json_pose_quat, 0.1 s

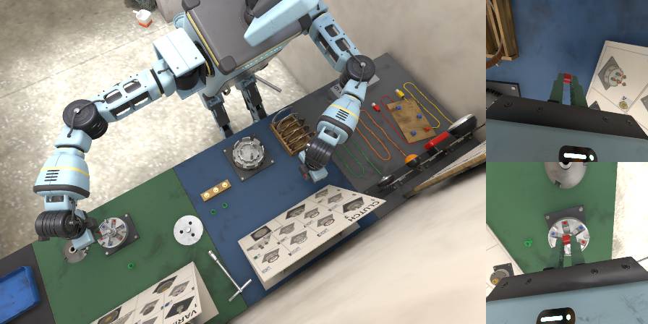R 300 -777 118, -1 0 -100, -100 7 1, 14. L 540 -53 63, 2 -1 -100, 99 -16 2, 14. Base. Camera 686 -441 1053, -31 21 -93, 58 82 -1
{"right": {"position": [0.300, -0.777, 0.118], "rotation": [0.002, 0.680, -0.733, -0.002], "gripper": 0.014}, "left": {"position": [0.540, -0.053, 0.063], "rotation": [0.007, 0.761, 0.648, 0.005], "gripper": 0.014}, "base": [0.000, 0.000, 0.000]}

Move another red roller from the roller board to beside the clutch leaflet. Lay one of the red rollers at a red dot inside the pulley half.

{"right": {"position": [0.301, -0.778, 0.108], "gripper": 0.000}, "left": {"position": [0.540, -0.053, 0.055], "rotation": [0.003, 0.761, 0.648, 0.004], "gripper": 0.000}}
